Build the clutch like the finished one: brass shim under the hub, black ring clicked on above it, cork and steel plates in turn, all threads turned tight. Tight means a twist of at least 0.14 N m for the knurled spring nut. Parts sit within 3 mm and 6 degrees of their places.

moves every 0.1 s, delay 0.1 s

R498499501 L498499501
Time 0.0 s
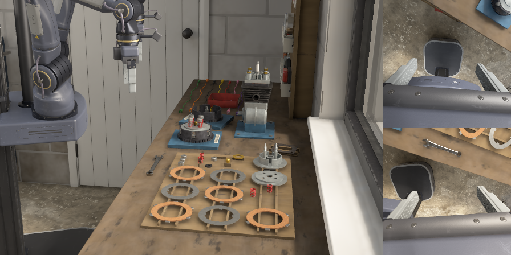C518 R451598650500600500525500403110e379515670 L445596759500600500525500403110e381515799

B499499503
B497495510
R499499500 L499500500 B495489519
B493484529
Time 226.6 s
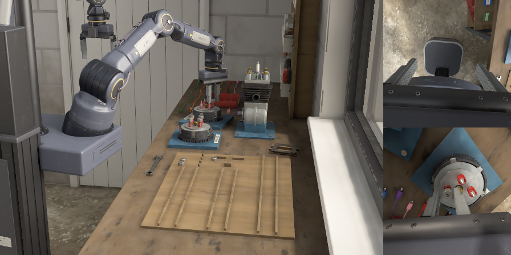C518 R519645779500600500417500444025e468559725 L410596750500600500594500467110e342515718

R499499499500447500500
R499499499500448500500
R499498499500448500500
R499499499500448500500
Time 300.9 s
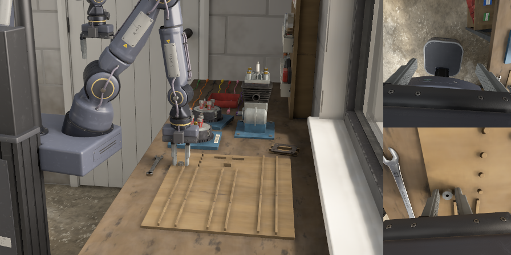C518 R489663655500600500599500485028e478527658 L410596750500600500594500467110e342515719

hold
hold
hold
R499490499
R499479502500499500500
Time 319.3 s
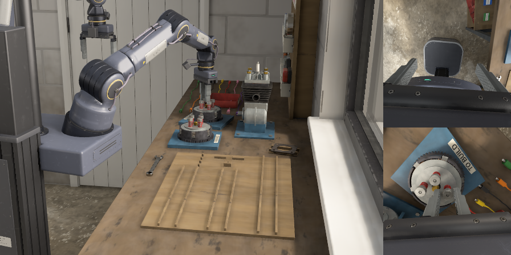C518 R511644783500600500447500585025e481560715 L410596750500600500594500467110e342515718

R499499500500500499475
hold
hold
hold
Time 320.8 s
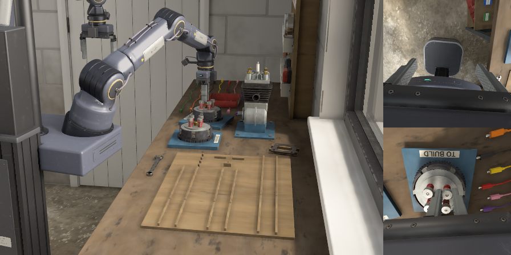C518 R511645783500600500538500592018e477558717 L410596750500600500594500467110e342515718

R499499500500557500500
R499499500500556500500e489500508
R499499500500557499500
R499499500500557499500
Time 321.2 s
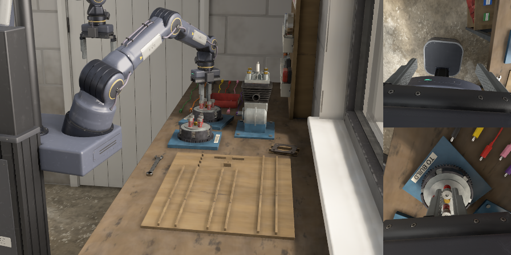C518 R511645783500600500594501534018e474557720 L410596750500600500594500467110e342515718

R499499500500558500500
R500499500501558500500
R500499500501557499500
R500499500500557499500
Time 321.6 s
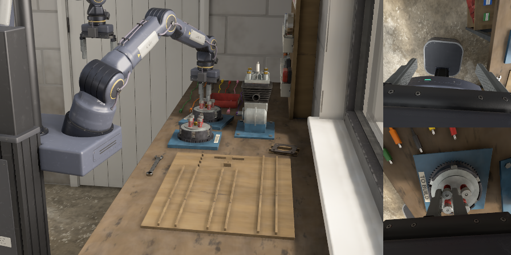C518 R511645783500600500588500453018e470557722 L410596750500600500594500467110e342515718

R500499500500557500500
R500499500500557500500
R500499499500557499500
R500499499500557499500
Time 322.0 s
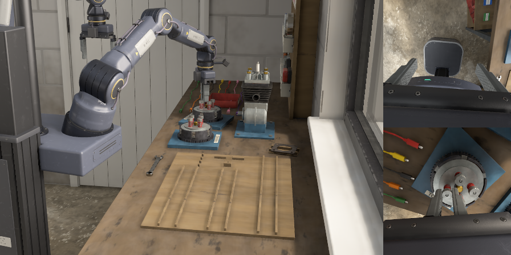C518 R511645783499600500524500403018e466557725 L410596750500600500594500467110e342515718

R500499499500556499500
R500499499500557500500
R500499499500558500500
R500499499500557499500
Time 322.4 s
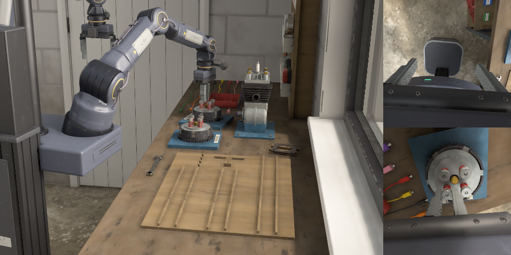C518 R511645783500600500444500417018e463558727 L410596750500600500594500467110e342515718

R500499499500558499500
R500499499500556499500e490506508
R500499499500556500500
R499499499500557500500
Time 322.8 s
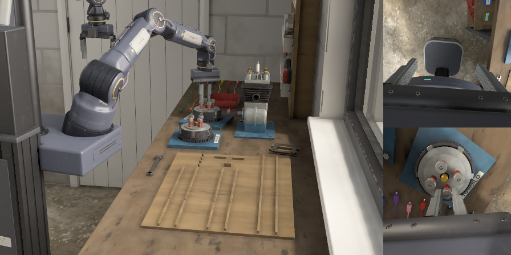C518 R511645783500600500401500486018e459560730 L410596750500600500594500467110e342515718

R499499499500553499510
R499499499500533499507
hold
R499499498500502500500
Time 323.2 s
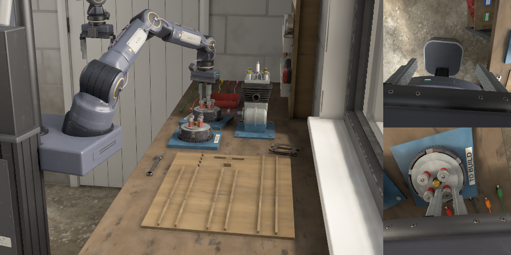C518 R511645783500600500415500553025e456561732 L410596750500600500594500467110e342515718

R499499499500496500500
R499499499500477500500
R499499499500456500500
R499499499500445500500
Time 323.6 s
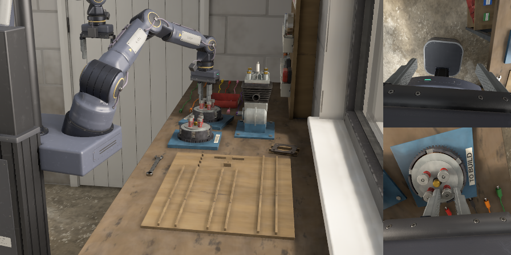C518 R511645783500600500410500543025e457561732 L410596750500600500594500467110e342515718

R499499499500442500500
R499499499500442500500
R500499499500442500500e507499496
R499499500500443500500
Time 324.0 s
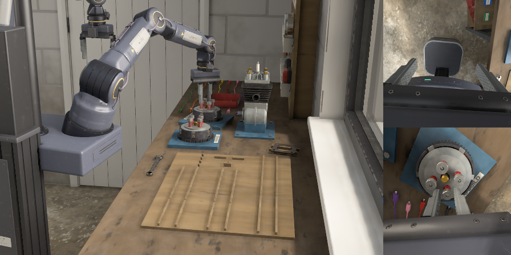C518 R511645783500600500407500464025e460559729 L410596750500600500594500467110e342515718

R499499500500444500500
R499499499500443500500
R499498499500442500500
R499499499500444500500
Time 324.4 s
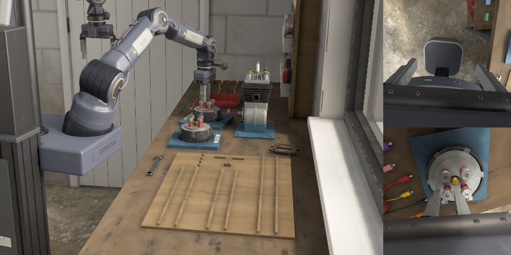C518 R511645783500600500465500406025e464558727 L410596750500600500594500467110e342515718

R499499499500443500500
R499499499500443500500
R499499499500444500500
R499499499500443500500
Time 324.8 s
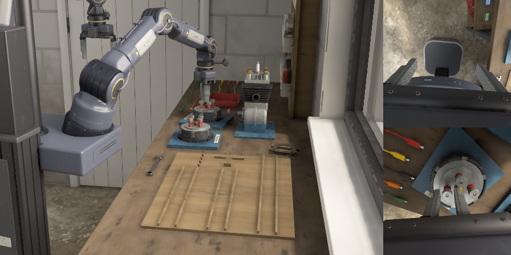C518 R511645783500600500546500411025e467557724 L410596750500600500594500467110e342515718

R499499499500443500500
R499499499500443500500
R499499499500443500500
R499498500500443500500
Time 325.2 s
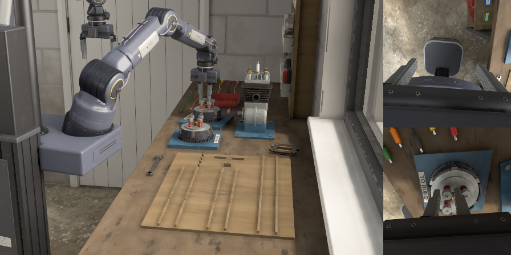C518 R511645783500600500597500475025e471557721 L410596750500600500594500467110e342515718

R499498500500442500500
R499499499500444500500
R499499499500443500500
R499499499500444500500
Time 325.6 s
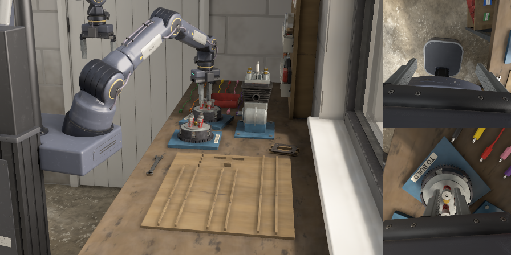C518 R511645783500600500584500555025e475557719 L410596750500600500594500467110e342515718

R499499500501443500500e505503497
R499499499501443500500
R498499499500443500500
R499499499500443499500
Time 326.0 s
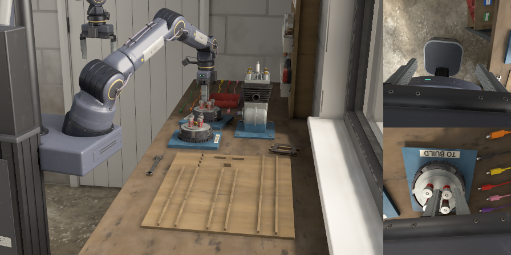C518 R511645783500600500516500599025e478558717 L410596750500600500594500467110e342515718

R499499499500447499500
R499499499500466500500
R499499499
R499499500500498500500
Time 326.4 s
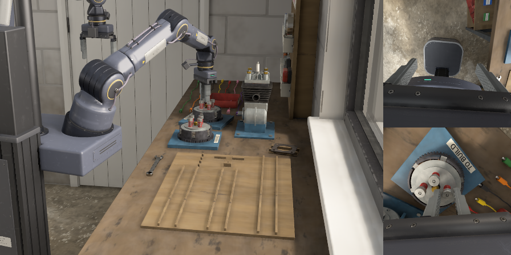C518 R511645783500600500448500586025e480559715 L410596750500600500594500467110e342515718

R499498500500500500475
hold
hold
hold
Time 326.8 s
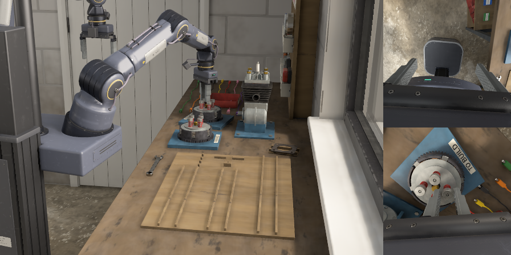C518 R511644783500600500447500585025e481560715 L410596750500600500594500467110e342515718

hold
hold
hold
hold
R499499499500523500500
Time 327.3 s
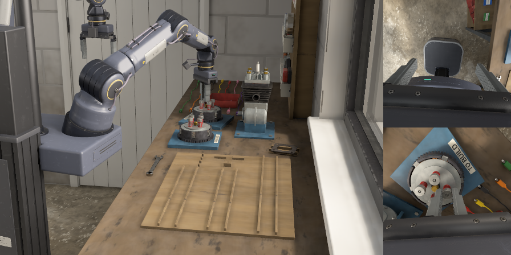C518 R511644783500600500447500585018e481560715 L410596750500600500594500467110e342515718

R499500499500546500500
R499500499500555499500
R498499499500555499500
R499499499500556500500
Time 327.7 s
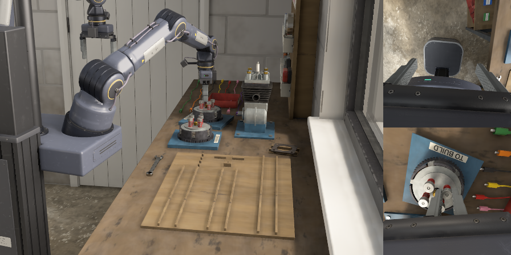C518 R511644783500600500507500600018e479559717 L410596750500600500594500467110e342515718

R499499499500555500500
R499499500500556500500
R499499500500556499500
R499499500500555499500
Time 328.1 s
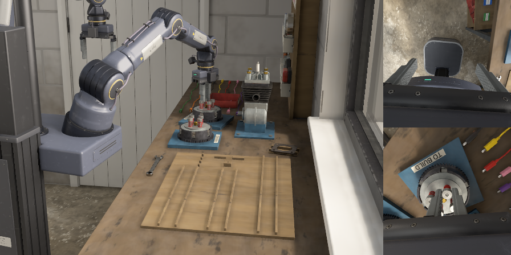C518 R511645783500600500578500563018e476558719 L410596750500600500594500467110e342515718

R499499500500557500500
R499499500501556500500
R499499500501556499500
R499499500500556500500
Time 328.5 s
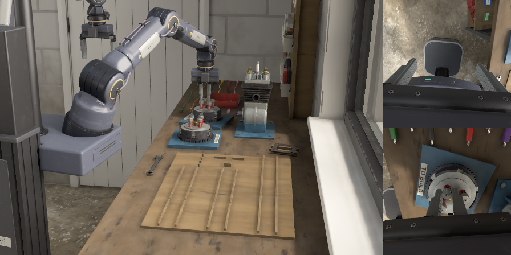C518 R511645783500600500599500486018e472557721 L410596750500600500594500467110e342515718

R500499500500556500500
R500499500500556500500
R500499500500557499500
R500499499500556499500e488502508
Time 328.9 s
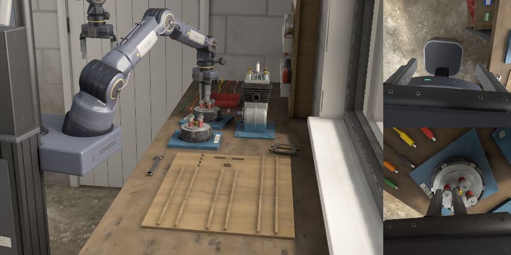C518 R511645783500600500557500418018e469557723 L410596750500600500594500467110e342515718

R499499499501553500500
R499499499500533500500
R499499499500512500500
hold
